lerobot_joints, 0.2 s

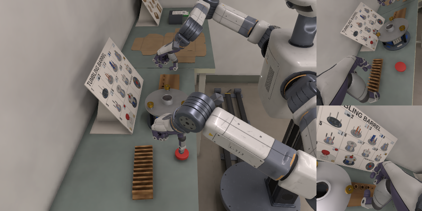R joints 110 29 -92 108 -108 98 -82, 540 -86 200, 1 -1 -100, 93 -38 1, 20, tips 17 22 106, 17 71 107, 6 43 74, -10 41 65, -21 39 59. L joints 119 79 -100 105 112 -71 -18, 492 348 208, 0 0 -100, -70 71 1, 69, tips 15 -5 124, 23 -89 126, 6 -89 126, -10 -41 66, -22 -39 59. Torso joints 625. Base. Camera 455 856 771, 11 -77 -63, -99 -10 -5
{"right_j1.pos": 110.1, "right_j2.pos": 28.7, "right_j3.pos": -92.4, "right_j4.pos": 108.3, "right_j5.pos": -108.0, "right_j6.pos": 98.3, "right_j7.pos": -81.6, "right_grip.pos": 21, "right_thumb_x.pos": 16.8, "right_thumb_y.pos": 22.1, "right_thumb_z.pos": 106.3, "right_index_x.pos": 17.2, "right_index_y.pos": 71.1, "right_index_z.pos": 107.2, "right_middle_x.pos": 6.4, "right_middle_y.pos": 43.2, "right_middle_z.pos": 73.8, "right_ring_x.pos": -9.6, "right_ring_y.pos": 40.7, "right_ring_z.pos": 65.4, "right_little_x.pos": -21.3, "right_little_y.pos": 39.0, "right_little_z.pos": 59.4, "left_j1.pos": 118.7, "left_j2.pos": 78.6, "left_j3.pos": -100.5, "left_j4.pos": 104.9, "left_j5.pos": 111.5, "left_j6.pos": -70.7, "left_j7.pos": -18.5, "left_grip.pos": 72, "left_thumb_x.pos": 15.0, "left_thumb_y.pos": -4.7, "left_thumb_z.pos": 124.5, "left_index_x.pos": 23.4, "left_index_y.pos": -88.9, "left_index_z.pos": 125.6, "left_middle_x.pos": 6.3, "left_middle_y.pos": -89.3, "left_middle_z.pos": 125.8, "left_ring_x.pos": -9.9, "left_ring_y.pos": -40.7, "left_ring_z.pos": 65.7, "left_little_x.pos": -21.6, "left_little_y.pos": -39.0, "left_little_z.pos": 59.1, "t1.pos": 625.1, "forward.pos": 0.0, "left.pos": 0.0, "turn_left.pos": 0.0}

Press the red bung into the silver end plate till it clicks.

{"right_j1.pos": 111.8, "right_j2.pos": 39.9, "right_j3.pos": -90.5, "right_j4.pos": 115.6, "right_j5.pos": -106.2, "right_j6.pos": 96.4, "right_j7.pos": -89.5, "right_grip.pos": 21, "right_thumb_x.pos": 16.9, "right_thumb_y.pos": 22.1, "right_thumb_z.pos": 106.3, "right_index_x.pos": 17.2, "right_index_y.pos": 71.1, "right_index_z.pos": 107.1, "right_middle_x.pos": 6.4, "right_middle_y.pos": 43.9, "right_middle_z.pos": 73.2, "right_ring_x.pos": -9.6, "right_ring_y.pos": 40.8, "right_ring_z.pos": 65.6, "right_little_x.pos": -20.7, "right_little_y.pos": 39.1, "right_little_z.pos": 58.6, "left_j1.pos": 118.1, "left_j2.pos": 79.2, "left_j3.pos": -103.3, "left_j4.pos": 109.8, "left_j5.pos": 109.2, "left_j6.pos": -66.1, "left_j7.pos": -15.2, "left_grip.pos": 72, "left_thumb_x.pos": 15.1, "left_thumb_y.pos": -4.7, "left_thumb_z.pos": 124.5, "left_index_x.pos": 23.3, "left_index_y.pos": -89.1, "left_index_z.pos": 125.6, "left_middle_x.pos": 6.2, "left_middle_y.pos": -89.5, "left_middle_z.pos": 125.9, "left_ring_x.pos": -10.0, "left_ring_y.pos": -40.8, "left_ring_z.pos": 65.5, "left_little_x.pos": -21.4, "left_little_y.pos": -39.0, "left_little_z.pos": 59.1, "t1.pos": 625.4, "forward.pos": 0.0, "left.pos": 0.0, "turn_left.pos": 0.0}
